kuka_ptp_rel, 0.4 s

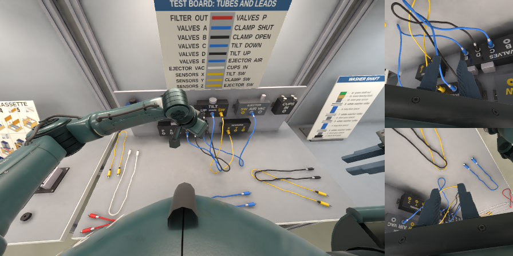R joints 120 118 -101 122 106 -97 -52, 261 -436 281, 19 34 -92, -88 47 -1, 28. L joints 72 19 -76 108 58 -81 40, 450 -44 221, 33 -32 -89, 70 72 0, 28. Torso joints 500. Base. Head -3 45. Camera 111 -4 591, 71 -4 -71, -5 -100 0

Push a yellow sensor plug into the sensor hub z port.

R: PTP_REL {A1 0.01, A2 -0.02, A3 0.04, A4 0.01, A5 0.03, A6 -0.03, A7 0.05}
L: PTP_REL {A1 -2.99, A2 21.56, A3 2.26, A4 4.87, A5 20.86, A6 5.31, A7 -49.47}
